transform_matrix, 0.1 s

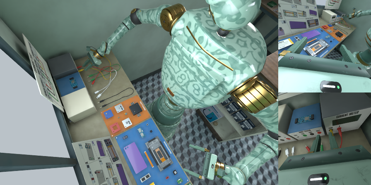R 478 -515 86, 84 -4 -55, -4 -100 1, 27. L 263 329 176, 54 -79 -29, -82 -58 3, 110. Base. Camera 536 181 961, -29 -34 -90, -84 54 7
right matrix: 0.547 -0.043 0.836 0.478 -0.018 -0.999 -0.039 -0.515 0.837 0.006 -0.548 0.086; gripper: 0.027
left matrix: 0.195 -0.817 0.543 0.263 -0.221 -0.576 -0.787 0.329 0.955 0.034 -0.293 0.176; gripper: 0.110
base: 0.000 0.000 0.000

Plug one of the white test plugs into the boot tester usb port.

right matrix: 0.554 -0.008 0.833 0.475 -0.003 -1.000 -0.007 -0.460 0.833 0.001 -0.554 0.080
left matrix: 0.195 -0.817 0.543 0.263 -0.221 -0.576 -0.787 0.330 0.955 0.034 -0.293 0.176
